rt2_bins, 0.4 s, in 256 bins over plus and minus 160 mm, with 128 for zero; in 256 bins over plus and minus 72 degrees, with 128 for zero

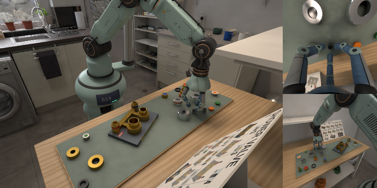R 486 269 55, 0 0 -100, 70 72 0, 28, tips 0 -22 146, 19 11 147, -19 11 146. Base. Camera 901 -203 469, -77 39 -51, 46 89 -2

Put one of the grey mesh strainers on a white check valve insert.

0 130 128 114 128 128 128 205 128 128 128 128 128 128 128 128 128 128 128 128
